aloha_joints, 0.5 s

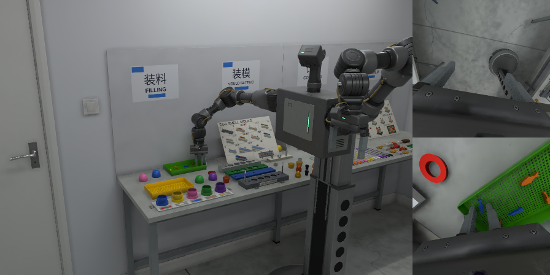R joints 79 80 -116 78 -53 6 -161, 343 -680 836, 0 0 -100, 95 -32 0, 23. L joints 0 138 4 108 -75 46 116, 357 522 1287, 0 0 -100, 0 -100 0, 110. Torso joints 804. Base. Camera 1243 1356 1660, -41 -87 -28, -91 42 0
[-0.007, 2.402, 0.074, 1.882, -1.301, 0.799, 2.033, 1.00, 1.377, 1.398, -2.033, 1.356, -0.924, 0.100, -2.819, 0.21, 0.804, 0.000, 0.000, 0.000]

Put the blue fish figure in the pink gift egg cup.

[-0.007, 2.403, 0.074, 1.881, -1.301, 0.801, 2.031, 1.00, 1.389, 1.364, -2.130, 1.333, -0.843, 0.125, -2.791, 0.21, 0.803, 0.000, 0.000, 0.000]
